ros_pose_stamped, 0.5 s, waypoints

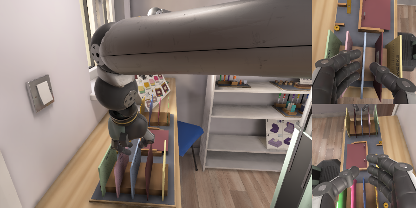R 569 -148 266, 0 71 -70, 100 0 1, 13, tips 0 -17 144, 23 13 146, 0 13 146, -23 14 146. L 565 202 149, -1 -52 -86, -100 2 0, 15, tips 0 19 145, 23 -14 147, 0 -14 147, -23 -14 147. Base. Camera 473 642 455, 7 -92 -38, -100 -7 0
right_pose: {position: {x: 0.5688, y: -0.1475, z: 0.2664}, orientation: {x: -0.651, y: -0.653, z: -0.275, w: 0.271}}
right_gripper: {position: 0.0127}
right_thumb: {thumb_x: 0.0000, thumb_y: -0.0171, thumb_z: 0.1438}
right_index: {index_x: 0.0230, index_y: 0.0134, index_z: 0.1462}
right_middle: {middle_x: 0.0000, middle_y: 0.0134, middle_z: 0.1462}
right_ring: {ring_x: -0.0230, ring_y: 0.0136, ring_z: 0.1462}
left_pose: {position: {x: 0.5652, y: 0.2018, z: 0.1490}, orientation: {x: 0.676, y: -0.686, z: 0.188, w: 0.191}}
left_gripper: {position: 0.0151}
left_thumb: {thumb_x: 0.0000, thumb_y: 0.0188, thumb_z: 0.1446}
left_index: {index_x: 0.0230, index_y: -0.0140, index_z: 0.1467}
left_middle: {middle_x: 0.0000, middle_y: -0.0140, middle_z: 0.1467}
left_ring: {ring_x: -0.0230, ring_y: -0.0140, ring_z: 0.1467}
base: {forward: 0.0000, left: 0.0000, turn_left: 0.000}

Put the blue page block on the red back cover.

right_pose: {position: {x: 0.5822, y: -0.1508, z: 0.2494}, orientation: {x: -0.652, y: -0.655, z: -0.273, w: 0.268}}
right_gripper: {position: 0.0121}
right_thumb: {thumb_x: 0.0000, thumb_y: -0.0162, thumb_z: 0.1446}
right_index: {index_x: 0.0230, index_y: 0.0148, index_z: 0.1464}
right_middle: {middle_x: 0.0000, middle_y: 0.0148, middle_z: 0.1464}
right_ring: {ring_x: -0.0230, ring_y: 0.0148, ring_z: 0.1464}
left_pose: {position: {x: 0.5643, y: 0.1926, z: 0.1132}, orientation: {x: 0.697, y: -0.708, z: 0.075, w: 0.078}}
left_gripper: {position: 0.0135}
left_thumb: {thumb_x: 0.0000, thumb_y: 0.0153, thumb_z: 0.1448}
left_index: {index_x: 0.0230, index_y: -0.0130, index_z: 0.1465}
left_middle: {middle_x: 0.0000, middle_y: -0.0130, middle_z: 0.1465}
left_ring: {ring_x: -0.0230, ring_y: -0.0130, ring_z: 0.1465}
base: {forward: 0.0000, left: 0.0001, turn_left: 0.000}
